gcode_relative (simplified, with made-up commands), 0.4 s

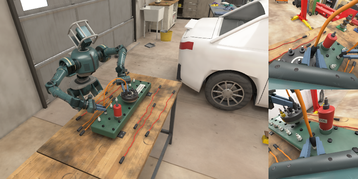R 640 -322 139, 51 73 -45, 82 -57 2, 18. L 683 -129 210, 73 -49 -48, -56 -83 0, 17. Base. Camera 1547 -1018 990, -56 64 -53, 76 65 -2

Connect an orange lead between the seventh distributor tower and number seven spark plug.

T1 G91 G1 X-0.3 Y-0.1 Z-3.9 A0.0 B0.0 C0.0 S0.4
T2 G91 G1 X-0.1 Y0.1 Z-1.1 A0.0 B0.0 C0.0 S0.0
